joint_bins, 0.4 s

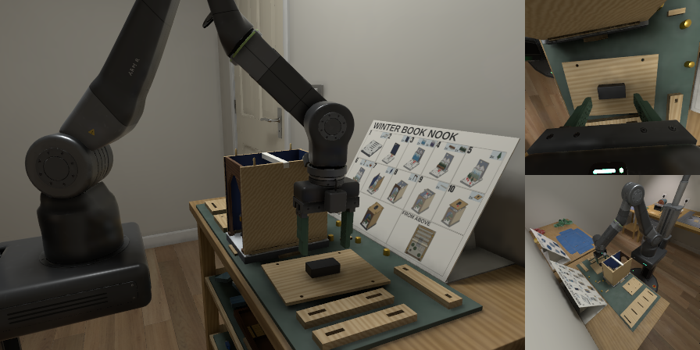R joints 21 43 92 0 46 -106, 481 -229 82, -1 1 -100, 100 -8 -1, 76. Torso joints 483. Base. Camera 143 -770 377, 36 90 -24, 92 -38 -3

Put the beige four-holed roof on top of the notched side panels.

128 129 128 128 127 128 175 128 128 128 128
